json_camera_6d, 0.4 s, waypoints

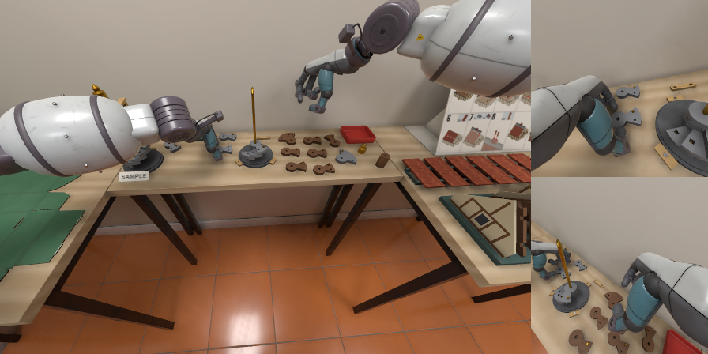R 124 -216 566, -27 74 62, -40 -67 62, 27, tips 24 25 133, 25 91 135, 9 54 93. L -172 -97 673, 27 57 78, 32 71 -63, 26, tips 24 -26 133, 25 -91 135, 8 -54 93. Base. Camera 433, 0 -68 -73
{"right": {"position": [0.124, -0.216, 0.566], "rotation": [-0.877, 0.080, -0.474, -0.398, -0.673, 0.624], "gripper": 0.027, "thumb": [0.024, 0.025, 0.133], "index": [0.025, 0.091, 0.135], "middle": [0.009, 0.054, 0.093]}, "left": {"position": [-0.172, -0.097, 0.673], "rotation": [0.908, -0.418, -0.009, 0.321, 0.710, -0.627], "gripper": 0.026, "thumb": [0.024, -0.026, 0.133], "index": [0.025, -0.091, 0.135], "middle": [0.008, -0.054, 0.093]}, "base": [0.000, 0.000, 0.000]}

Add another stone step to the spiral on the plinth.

{"right": {"position": [0.124, -0.215, 0.566], "rotation": [-0.877, 0.080, -0.474, -0.398, -0.673, 0.624], "gripper": 0.027, "thumb": [0.024, 0.025, 0.133], "index": [0.024, 0.091, 0.135], "middle": [0.009, 0.054, 0.092]}, "left": {"position": [-0.172, -0.091, 0.679], "rotation": [0.911, -0.413, -0.003, 0.321, 0.711, -0.626], "gripper": 0.027, "thumb": [0.024, -0.026, 0.133], "index": [0.024, -0.091, 0.135], "middle": [0.008, -0.055, 0.093]}, "base": [0.000, 0.000, 0.000]}
